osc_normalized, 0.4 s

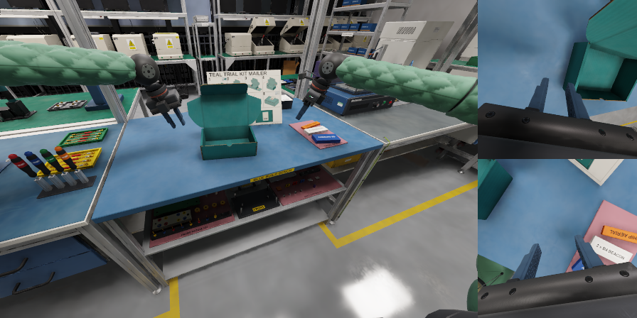R 819 -394 148, 24 22 -95, 76 -64 5, 60. L 788 145 153, 14 -26 -96, -1 -97 26, 30. Base. Head -8 38. Camera 147 -14 456, 77 -11 -62, -14 -99 0

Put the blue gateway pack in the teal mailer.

[0.211, -0.610, -0.015, 0.021, 0.037, 0.723, -0.08, 0.002, 0.002, -0.003, 0.000, 0.000, 0.000, 0.45, 0.000, 0.000, 0.000, 0.000, 0.000]
